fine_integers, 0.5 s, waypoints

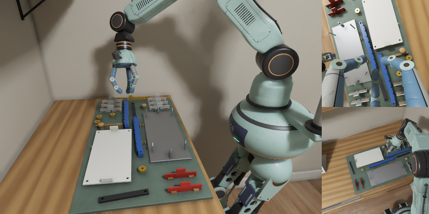R 538 -64 1034, 0 44 -90, 67 -67 -32, 33, tips 0 -29 146, 19 11 146, -19 11 146. Base. Camera 524 690 1353, -14 -87 -47, -99 15 2
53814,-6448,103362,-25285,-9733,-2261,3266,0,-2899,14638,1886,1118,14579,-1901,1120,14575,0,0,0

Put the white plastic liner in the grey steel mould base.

58569,-2397,97758,-25716,-1005,-460,3170,0,-2444,14690,2039,1166,14704,-2081,1168,14700,-1,2,0
